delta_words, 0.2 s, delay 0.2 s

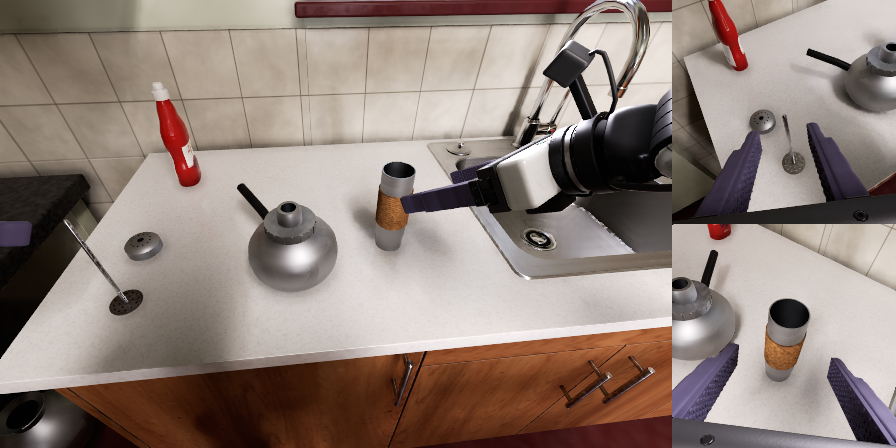R 144 254 366, -46 63 62, 81 0 59, 96. L -350 210 236, 22 64 73, 96 0 -29, 50. Base. Camera 417, 0 66 76, 100 0 0

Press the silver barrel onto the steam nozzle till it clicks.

R left 38 down 52 away 52 tipaway 0 L right 0 B500500500
